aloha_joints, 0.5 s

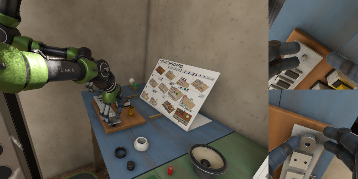R joints -34 -34 112 -14 -40 -158, 272 -113 886, 0 0 -100, -94 -34 0, 33, tips 0 -27 146, 12 23 146, -12 22 146. L joints -16 -32 112 -33 -53 -124, 302 207 892, 0 0 -100, 90 45 0, 34, tips 0 26 130, 12 -25 130, -12 -25 131. Torso joints 806. Base. Camera 73 -599 1226, 49 79 -36, 85 -52 3
[-0.278, -0.560, 1.960, -0.572, -0.927, -2.163, 0.27, 0.000, 0.026, 0.130, 0.012, -0.025, 0.130, -0.012, -0.025, 0.131, -0.593, -0.591, 1.955, -0.246, -0.692, -2.765, 0.26, 0.000, -0.027, 0.146, 0.012, 0.023, 0.146, -0.012, 0.022, 0.146, 0.806, 0.000, 0.000, 0.000]

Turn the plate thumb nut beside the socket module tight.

[-0.276, -0.559, 1.960, -0.571, -0.927, -2.165, 0.27, 0.000, 0.026, 0.129, 0.012, -0.025, 0.130, -0.012, -0.025, 0.130, -0.747, -0.676, 1.988, -0.402, -0.693, -2.517, 0.22, 0.000, -0.022, 0.144, 0.012, 0.022, 0.147, -0.012, 0.022, 0.146, 0.806, 0.000, 0.000, 0.000]
